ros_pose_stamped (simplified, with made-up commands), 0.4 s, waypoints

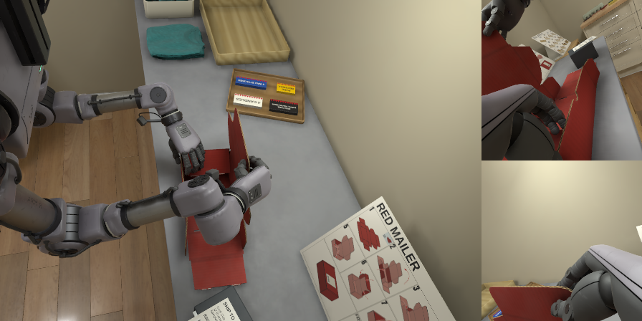R 490 -33 276, 2 87 -50, 98 7 16, 0, tips 14 41 124, 21 53 125, 5 51 125, -11 48 122, -28 46 108. L 351 116 68, 7 -23 -97, -50 84 -23, 44, tips 15 -16 124, 23 -73 125, 5 -76 125, -14 -84 122, -33 -69 109. Base. Camera 295 -524 986, 21 56 -80, 98 -18 12
right_pose: {position: {x: 0.4899, y: -0.0333, z: 0.2764}, orientation: {x: -0.559, y: -0.662, z: -0.388, w: 0.314}}
right_gripper: {position: 0.0000}
right_thumb: {thumb_x: 0.0144, thumb_y: 0.0405, thumb_z: 0.1243}
right_index: {index_x: 0.0210, index_y: 0.0533, index_z: 0.1251}
right_middle: {middle_x: 0.0050, middle_y: 0.0508, middle_z: 0.1254}
right_ring: {ring_x: -0.0109, ring_y: 0.0484, ring_z: 0.1219}
right_little: {little_x: -0.0278, little_y: 0.0459, little_z: 0.1084}
left_pose: {position: {x: 0.3507, y: 0.1157, z: 0.0678}, orientation: {x: -0.261, y: 0.958, z: -0.119, w: 0.001}}
left_gripper: {position: 0.0436}
left_thumb: {thumb_x: 0.0153, thumb_y: -0.0161, thumb_z: 0.1242}
left_index: {index_x: 0.0229, index_y: -0.0735, index_z: 0.1255}
left_middle: {middle_x: 0.0050, middle_y: -0.0759, middle_z: 0.1253}
left_ring: {ring_x: -0.0141, ring_y: -0.0841, ring_z: 0.1220}
left_little: {little_x: -0.0328, little_y: -0.0695, little_z: 0.1093}
base: {forward: 0.0000, left: 0.0000, turn_left: 0.000}

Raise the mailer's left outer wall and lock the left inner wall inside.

right_pose: {position: {x: 0.4873, y: -0.0342, z: 0.2705}, orientation: {x: -0.561, y: -0.661, z: -0.383, w: 0.317}}
right_thumb: {thumb_x: 0.0145, thumb_y: 0.0745, thumb_z: 0.1071}
right_index: {index_x: 0.0189, index_y: 0.0300, index_z: 0.1121}
right_middle: {middle_x: 0.0050, middle_y: 0.0388, middle_z: 0.1193}
right_ring: {ring_x: -0.0109, ring_y: 0.0428, ring_z: 0.1192}
right_little: {little_x: -0.0280, little_y: 0.0447, little_z: 0.1080}
left_pose: {position: {x: 0.3504, y: 0.1172, z: 0.0555}, orientation: {x: -0.256, y: 0.963, z: -0.062, w: -0.051}}
left_gripper: {position: 0.0428}
left_thumb: {thumb_x: 0.0155, thumb_y: -0.0167, thumb_z: 0.1239}
left_index: {index_x: 0.0227, index_y: -0.0736, index_z: 0.1247}
left_middle: {middle_x: 0.0050, middle_y: -0.0746, middle_z: 0.1251}
left_little: {little_x: -0.0332, little_y: -0.0692, little_z: 0.1093}
